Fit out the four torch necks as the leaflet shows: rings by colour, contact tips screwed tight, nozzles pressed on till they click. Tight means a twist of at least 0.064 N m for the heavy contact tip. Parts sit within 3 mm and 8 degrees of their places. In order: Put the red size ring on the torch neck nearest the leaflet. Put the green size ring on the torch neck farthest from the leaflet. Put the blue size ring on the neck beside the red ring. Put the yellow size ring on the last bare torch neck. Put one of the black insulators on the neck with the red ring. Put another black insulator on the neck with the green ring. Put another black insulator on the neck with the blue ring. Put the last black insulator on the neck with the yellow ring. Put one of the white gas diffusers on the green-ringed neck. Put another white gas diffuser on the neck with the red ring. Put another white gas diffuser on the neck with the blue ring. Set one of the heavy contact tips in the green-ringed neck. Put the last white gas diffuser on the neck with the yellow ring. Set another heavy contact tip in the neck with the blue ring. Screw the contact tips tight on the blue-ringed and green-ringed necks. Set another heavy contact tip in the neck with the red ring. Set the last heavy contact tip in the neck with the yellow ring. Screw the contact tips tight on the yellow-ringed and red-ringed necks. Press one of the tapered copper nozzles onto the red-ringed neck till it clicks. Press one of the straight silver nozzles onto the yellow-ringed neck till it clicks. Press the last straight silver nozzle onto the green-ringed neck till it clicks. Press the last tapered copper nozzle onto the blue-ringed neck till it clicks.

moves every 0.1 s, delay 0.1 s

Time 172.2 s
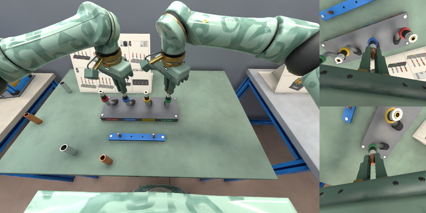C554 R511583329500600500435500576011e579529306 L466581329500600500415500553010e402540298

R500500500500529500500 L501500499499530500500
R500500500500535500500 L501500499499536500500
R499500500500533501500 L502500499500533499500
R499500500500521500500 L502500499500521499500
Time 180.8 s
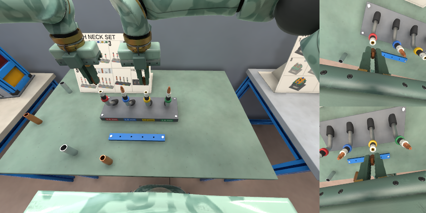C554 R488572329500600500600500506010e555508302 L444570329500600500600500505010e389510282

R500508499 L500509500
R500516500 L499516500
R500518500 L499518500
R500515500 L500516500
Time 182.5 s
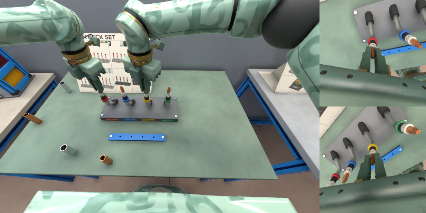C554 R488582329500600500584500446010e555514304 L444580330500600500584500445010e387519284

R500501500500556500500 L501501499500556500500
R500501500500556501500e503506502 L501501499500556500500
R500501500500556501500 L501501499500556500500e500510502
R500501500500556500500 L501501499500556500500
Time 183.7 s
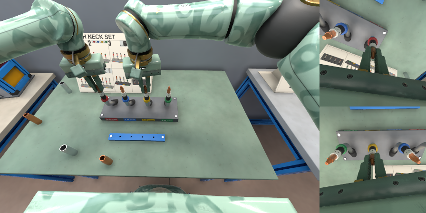C554 R488582329500600500400500490010e556519306 L443580330500600500400500491010e386535286

R501501500500556500500 L500500498500556500500
R501500500500556500500 L500499498500556500500
R501499500500556500500 L500498498499556500500
R501497500500556500500 L500497498499556500500
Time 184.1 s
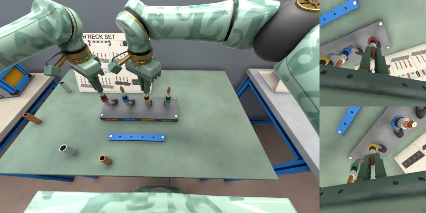C554 R488582329500600500425500566010e557521306 L443580329500600500426500567010e386540286

R501496500500556500500 L501496499500556500500
R501496500500556500500e502508501 L501496499500556500500
R501496500501553500500e502509501 L500496499500552500500
R501496500501534500500 L500496499500533500500
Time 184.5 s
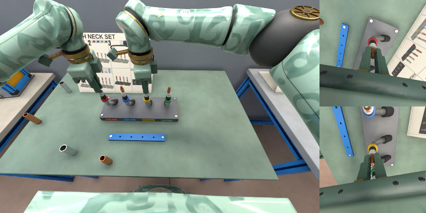C554 R489582329500600500497500600010e557524306 L443580329500600500498500600010e388546287

hold
hold
L500496499500500500500
hold
R500496500500497500510 L500496499500496500510
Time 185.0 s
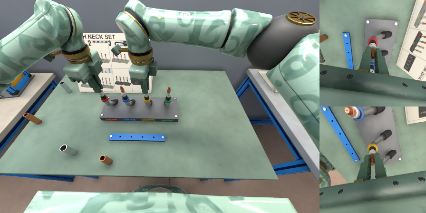C554 R489582329500600500516500599010e557526307 L443580329500600500518500598010e389549287

R500498500500476500509 L501498498500476500509
R500500500501454500500 L501499498500454500500
R500502500501444500500 L500502499500443500500
R500500499500442500500 L500501500500441500500
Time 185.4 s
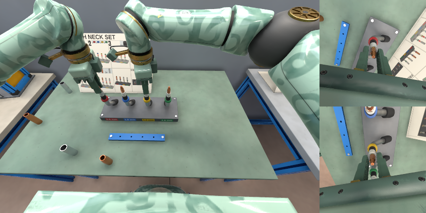C554 R488582329500600500472500596019e557525307 L444580330500600500473500596019e388546287

R500499499500441500500 L500500499500442500500
R500499499500441500500 L500499499500442500500
R500499499500441500500 L500499499500441500500
R500499500500442500500 L500499499500441500500
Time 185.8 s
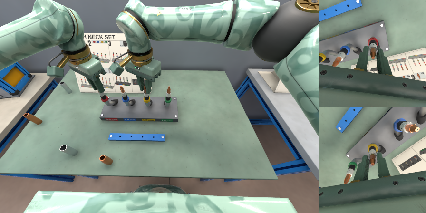C554 R488582329500600500408500540019e557521306 L444580329500600500409500541019e386539287

R500499500501442500500 L500499500501442500500
R500499499501441500500 L500499500501442501500
R500500499500441500500 L500500499500442500500
R500500499500442500500 L500499499500442500500
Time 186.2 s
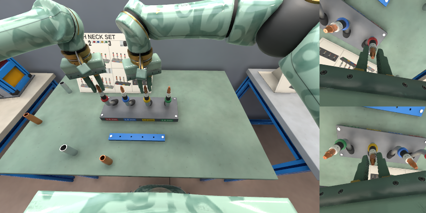C554 R488582329500600500411500455019e556518306 L444580330500600500410500456019e386533286

R500499500500442500500 L500499500500442500500
R500499499500441500500 L501499500500441500500
R501499500500441500500 L500499499500441500500
R501499500500442500500 L500499499500442500500
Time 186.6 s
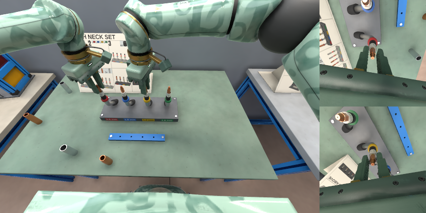C554 R488582329500600500477500403019e556516305 L444580330500600500476500403019e386527285

R500499500501442500500 L500499499500442500500
R500499499501441500500 L500499500500442500500
R500500499500441500500 L500499500500442500500
R500500499500442499500 L500499499500441500500
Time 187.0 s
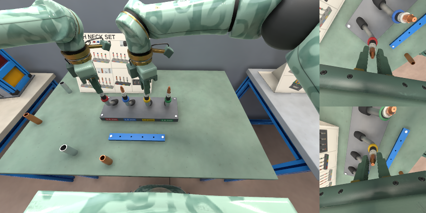C554 R488582329500600500560500420019e555514304 L444580330500600500558500419019e386522285

R500499499500442499500 L500499499500441500500
R500499499500441500500 L500499499500442500500
R500499500500441500500 L500499500500442500500
R500500500500446500500 L500500500500445500500
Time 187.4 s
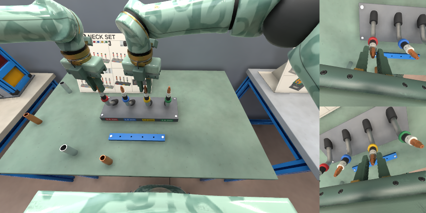C554 R488582329500600500600500494019e555513304 L443580329500600500600500493019e387516284

R500500500500466500500 L500500499500466500500
R500499499500491500481 L500499499500492500481
R500499499500522500500 L501499499500522500500
R500499499500546500500 L501499499500546500500
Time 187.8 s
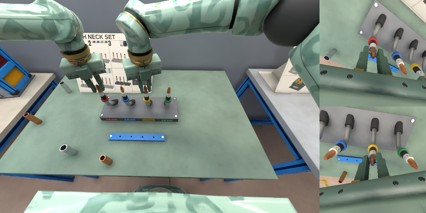C554 R488582329500600500596500529010e555513304 L443580329500600500596500528019e388513283

R500500499500557500500e500506502 L500500499500557500500
R500500499500559500500 L499500500500559500500
R500500499500559500500 L500500500500559500500
R500500499500559501500 L501500500500558500500
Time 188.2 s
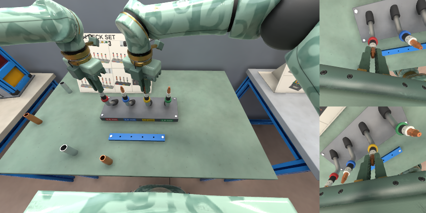C554 R488582329500600500586500449010e555514304 L443580330500600500585500448012e387519284

R500500499500559501500 L501500499500558500500
R500500500500558501500 L501500499500558500500
R500500500500558501500 L501500499500559500500
R500500500500559501500 L501500499500559500500
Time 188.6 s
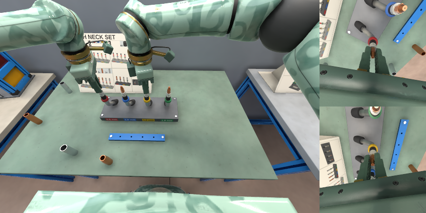C554 R488582329500600500516500401010e555516305 L443580330500600500515500401012e386525285

R500500500500559500500 L501500499500559500500
R500500500500558500500 L501500499499558500500
R500500500501558500500 L501500498499558500500
R500500500501559500500 L501500498500559500500
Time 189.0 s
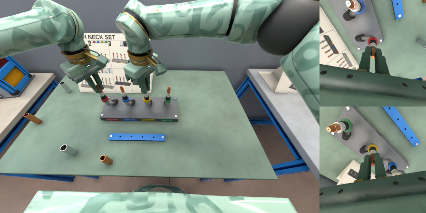C554 R488582329500600499443500418010e556517305 L443580330500600500443500418012e386531286

R500500500500559501500 L501500498500559500500
R500500500500559501500 L501500498499559500500
R500499500501559500500 L501500498499559500500
R500499500501558500500 L501500498499558500500
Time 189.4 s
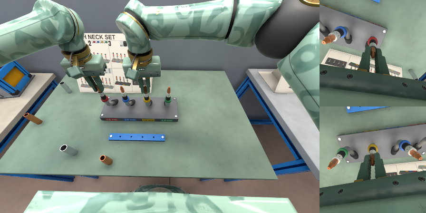C554 R488582329500600500400500502010e556519306 L443581330500600500400500503012e386536286

R500499500500558500500e501509502 L501500498499558500500
R500499500500559500500 L500500498499559500500e503511502
R501499500500559500500 L500500498499559500500
R501499500500558500500 L500500498500559500500
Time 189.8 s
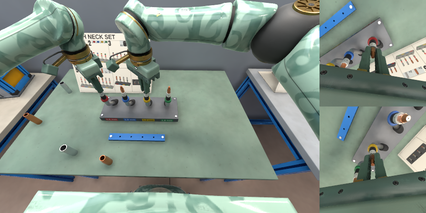C554 R488582329500600500437500578010e557522306 L443580330500600500438500578012e387542287

R501499500500559500500 L500499498499559500500
R501499500500555500500 L500499498499554500500
R501499500500534500500 L500499498500534500500
R501499500501513500500 L500499499500513500500
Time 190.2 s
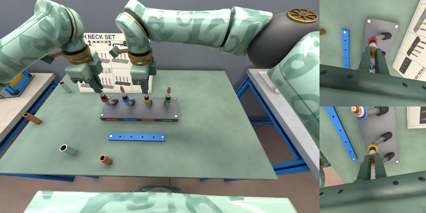C554 R488582329500600500512500599010e557525307 L444581330500600500513500599012e389548287

hold
hold
R501499500500475500510 L500499499500475500510
R501499500500451500509 L500499499500451500507
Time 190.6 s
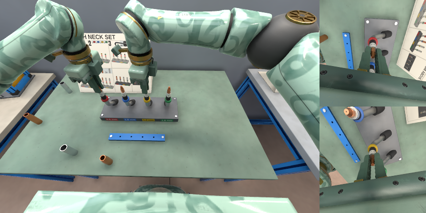C554 R488582329500600500514500599010e557526307 L444581330500600500515500599013e389549287

R500499499500441500500 L500499499500441500500
R500500499501441500500 L500500499500441500500
R500500500501441500500 L500499499500441500500
R500499499500441500500 L500499500501442500500
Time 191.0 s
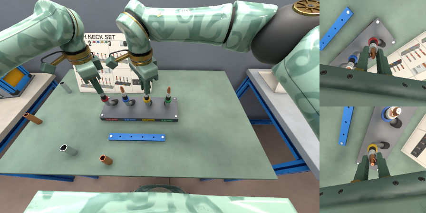C554 R488582329500600500434500575019e557522306 L444581329500600500434500575019e387542287

R500499499500441500500 L500499500501442500500
R500499499500442500500 L500499499500442500500
R500499499501442500500 L500499499500441500500
R500499500501441500500 L500499499500441500500
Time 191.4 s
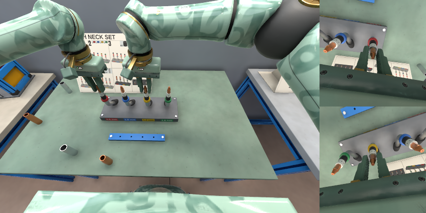C554 R488582329500600500400500498019e556519306 L444581330500600500400500499019e386536286

R500500500500441499500 L500499499500442500500
R500500500500442499500 L500499500500442500500
R500499499500442500500 L500500500500442500500
R501499499500441500500 L500499500500442500500
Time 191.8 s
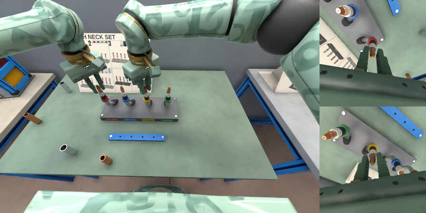C554 R488582329500600500429500429019e555517305 L443581329500600500429500430019e386530285

R501499500500441500500 L501499499500442501500
R500499500500442500500 L500499499500441501500
R500499499500442500500 L500499500500441500500
R500500499500441500500 L500499500501442500500
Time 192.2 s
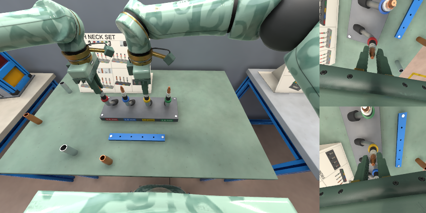C554 R488582329500600500519500402019e555515305 L443581329500600500519500402019e386525285

R500500499500441500500 L500499499500442500500
R500499499500442500500 L500499499500441500500
R500499499500442500500 L500499500500441500500
R500500500500441500500 L500500499500442500500
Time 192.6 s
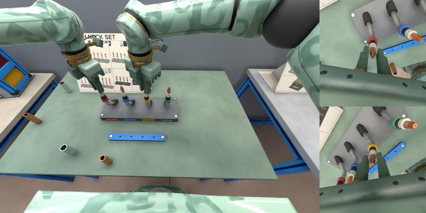C554 R488582329500600500588500452019e555514304 L443581330500600500588500452019e387519284

R500500500500441499500 L500500499500442500500
R500499500500446499500 L500499499500446500500
R500499499500466500500 L500499500500466500500
R500499499500491500481 L501499500500491500481
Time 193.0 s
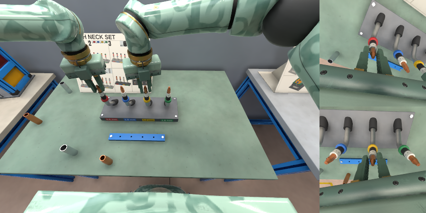C554 R488582329500600500595500530019e554513304 L443581330500600500596500529019e388514284

R500500499500522500500 L501499499500522500500
R500500500500546500500e501506502 L500499499500547500500
R500500500500557500500 L500499499500557500500e495512500
R500500500500559500500 L500499499500559500500
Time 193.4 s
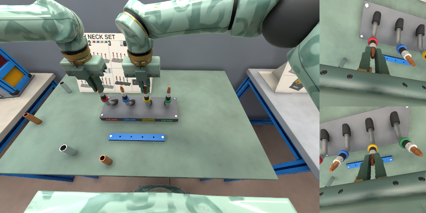C554 R488582329500600500600500490010e555513304 L443580329500600500599500489012e388515284

R500500500501559500500 L500499499500559500500
R500500500501559500500 L500499499500559500500
R500500500500559501500 L500499499500558500500
R500500500500559501500 L500499499500558500500
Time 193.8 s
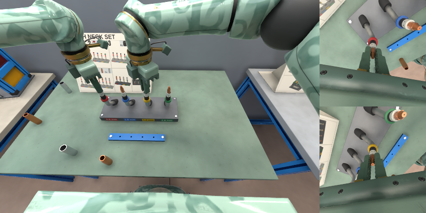C554 R488582329500600500556499417010e555514304 L443580329500600500555500417012e386521284

R500500500501558500500 L501499499499559500500
R500500500501558500500 L501499499499559500500
R500500500500559500500 L501499499500558500500
R500500500500559501500 L501499499500558499500
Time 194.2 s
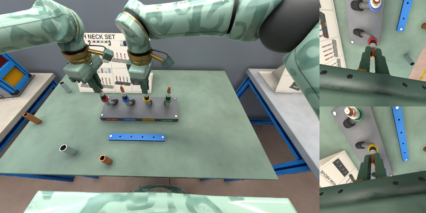C554 R488582329500600500473500404010e556516305 L443580330500600500471500404012e386527285

R500500500501558500500 L500499499499558500500
R500500500500558500500 L501499499500559500500
R500500500500559500500 L501499499500559500500
R500500500501559500500e502509502 L501499499499558500500
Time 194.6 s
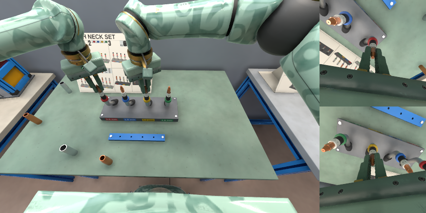C554 R488582329500600499409500459010e556517305 L443580330500600500408500460012e386533286

R500500500501559500500 L501499498499558500500
R500499500500559501500 L501499498499559500500
R500499500500558501500 L501499498499559500500
R500499500500558500500 L501499498499558500500
